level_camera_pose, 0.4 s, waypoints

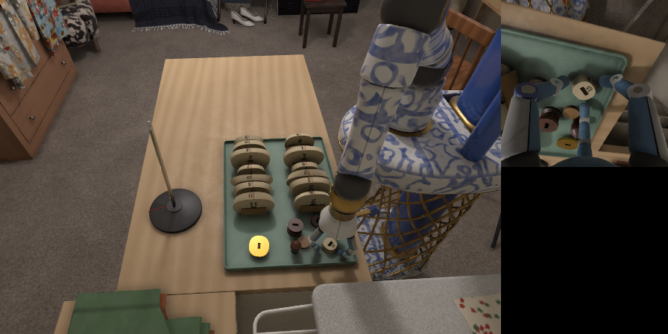R 203 777 419, 0 100 0, -26 0 -97, 53, tips 0 -35 147, 30 17 147, -30 17 147. Base. Camera 803, 0 75 66, 100 0 0
R551694355500600500474500403053t500500500i500500500m500500500 B500500500

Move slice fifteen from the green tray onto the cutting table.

R551695355500600500474500403053i500501500
